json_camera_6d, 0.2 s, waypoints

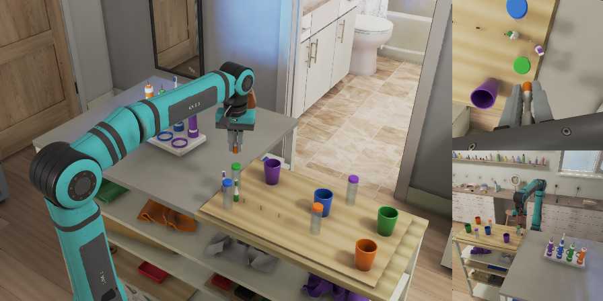R 28 -11 1516, 1 84 54, -99 -7 13, 14. Base. Camera 1856, -1 -84 -55
{"arm": {"position": [0.028, -0.011, 1.516], "rotation": [-0.145, 0.540, -0.829, -0.989, -0.069, 0.129], "gripper": 0.014}, "base": [0.000, 0.000, 0.000]}

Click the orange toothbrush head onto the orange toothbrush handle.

{"arm": {"position": [-0.023, -0.055, 1.550], "rotation": [0.168, 0.540, -0.825, -0.986, 0.096, -0.137], "gripper": 0.007}, "base": [0.000, 0.000, 0.000]}
